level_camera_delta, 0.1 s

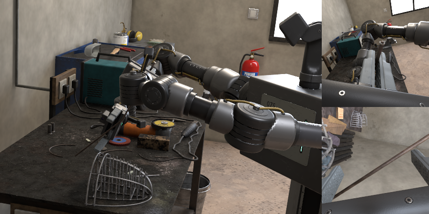R -136 527 1528, -24 17 -96, 31 -92 -24, 110. L -6 302 1480, 19 -4 98, 89 43 -15, 4. Camera 728, 2 27 96, 100 -8 0

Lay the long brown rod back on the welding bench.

R500499500503499509500 L500500500500500500496
